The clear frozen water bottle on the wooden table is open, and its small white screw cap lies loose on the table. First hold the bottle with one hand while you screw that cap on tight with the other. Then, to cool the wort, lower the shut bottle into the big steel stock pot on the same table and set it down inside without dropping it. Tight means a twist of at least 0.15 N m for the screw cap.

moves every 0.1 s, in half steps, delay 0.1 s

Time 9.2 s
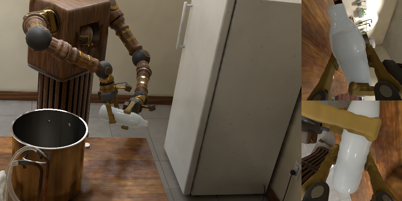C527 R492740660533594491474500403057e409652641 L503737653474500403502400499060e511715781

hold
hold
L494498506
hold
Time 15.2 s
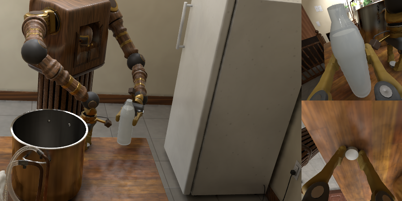C527 R465771648499600500475500403028e406665639 L503737653475500403403500525057e505721782

R498452502
R506414504
R514386507e502460504
R526366511500500500500e506456506
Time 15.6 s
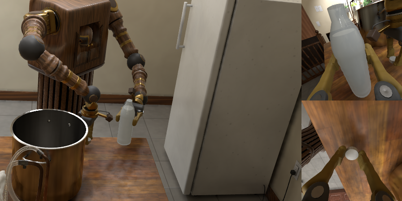C527 R466762648500600500475500403028e403662639 L503737653475500403403500525057e505721782

R535358513
R541354514500500500500
R543354514
R543354514
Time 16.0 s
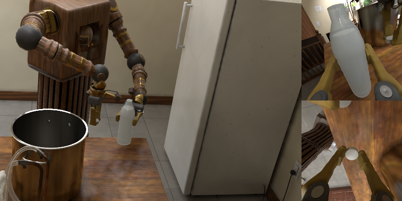C527 R474735650501600500475500403028e400649640 L503737653475500403403500525057e505721782

R545354514
R551358516
R561368518
R585400525
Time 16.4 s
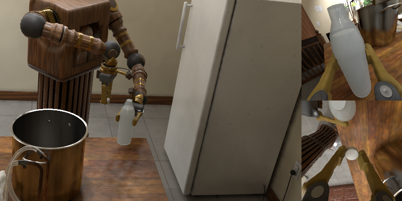C527 R482713652500600500475500403028e403642643 L503737653475500403403500525057e505721782

R605438528
R605478528
R585506523
R551526516
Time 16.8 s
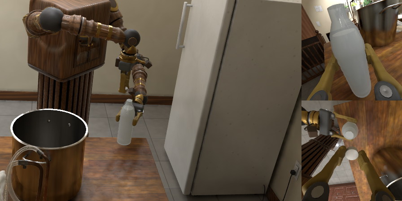C527 R501703656499600500475500403028e422636651 L504737653475500403403499525057e505721782

R522534509
R504526504
hold
hold
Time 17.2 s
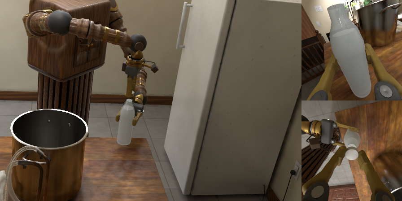C527 R504708657500600500475500403028e426638652 L503737653475500403403500525057e505721782

R494500502
hold
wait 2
R496506502
R494514502498500500500
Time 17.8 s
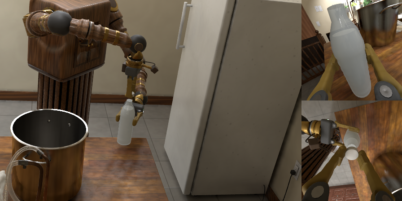C527 R504708657500600500475500403028e426639651 L503737653475500403403500525057e505721782

R494520502
R494520504
R496518504
R496514504
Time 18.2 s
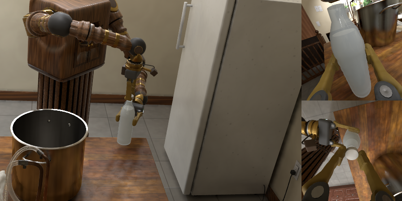C527 R504712657500600499475499403028e426640651 L503737653475500403403500525057e505721782

R496510502
R496506502
hold
R498500500
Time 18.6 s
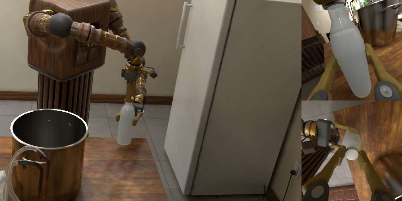C527 R504714657500600499475500403028e427641651 L503737653475500403403500525057e505721782

R498500502
R496500506
R494500508
R490498508
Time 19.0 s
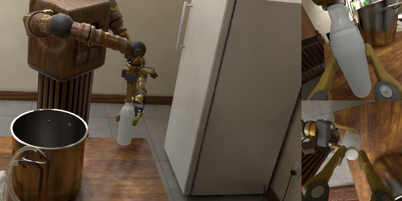C527 R505714657500600499475499403028e427641651 L504737653475500403403500525057e505721782

R490500502 L496492504
R490500498 L496492504
R492500496
R496500496
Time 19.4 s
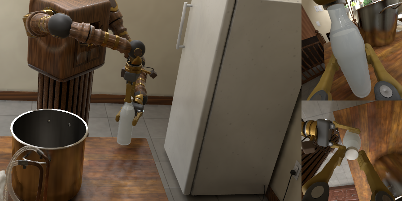C527 R504714657500600500475500403028e426641651 L503737653475500403403500525057e505721782

R498498500
R500500504
R498504504
R496508504
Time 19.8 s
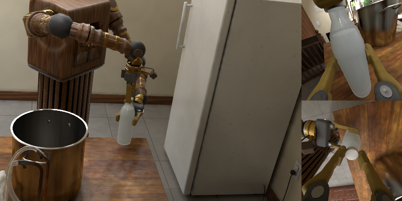C527 R504715657500600500475500403028e427641651 L503737653475500403403499525057e505721782

hold
hold
R494500502
hold
hold
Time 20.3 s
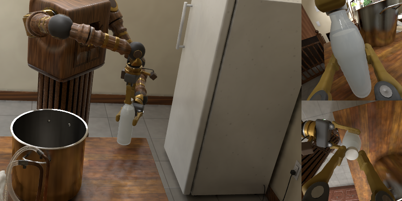C527 R504716657500600500475500403028e427642651 L503737653475500403403499525057e505721782

R494500502498532502500
R494502502498566502500
R494502502498600500500
R494502502498620500500
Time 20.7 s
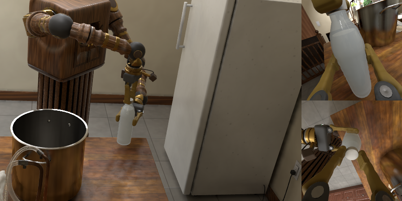C527 R504716657500600500453500412028e427641651 L503737653475500403403499525057e505721782

R494500502500634500500
R494502504500638500500
R496500504500640500500e541496526
R496502504498640500500
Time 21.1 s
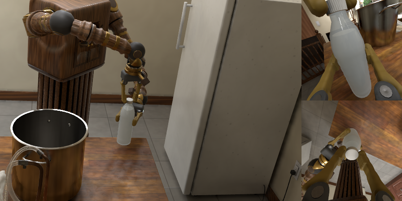C527 R504716657500600500405500470028e427638653 L503737653475501403403499525057e505721782

R494500504498640500500
R494502504500640500500
R494502502500640500500
R496502502500640500500
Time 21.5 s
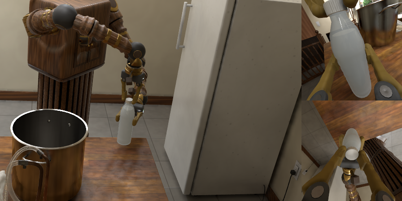C527 R504716657500600499414500551028e429633656 L503737653475500403403500525057e505721782

R496502504498640500500
R496502504498640498500e543500530
R494502504498640498500
R494502504498640498500
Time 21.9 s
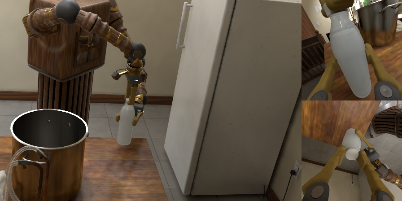C527 R504716657500600499480500598028e431629660 L503737653475500403403500525057e505721782

R494502504498640500500
R496502504498640500500e547506534
R496502502498640498500
R496502502498638498500e541516522
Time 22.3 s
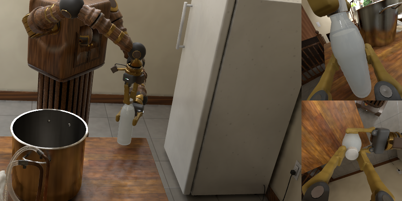C527 R504716657499600500567501574028e434623666 L504737653475500403403500525057e505722782

R494502504498630498500e534528507
R494502502498620500500
R494502502498604500500e530536495
R496502504498588500500
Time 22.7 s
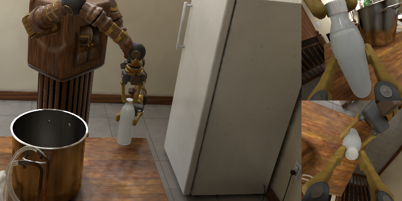C527 R504716657500600500599501511028e435622668 L503737653475500403403500525057e505722782

R496502504498570500500
R494502502498552500500e530536499
R496502502498532500500
hold
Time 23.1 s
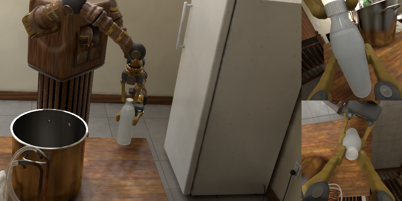C527 R504716657499600500598501479028e435622668 L503737653474500403403499526057e505721782

hold
hold
hold
L496494504500498498529
hold
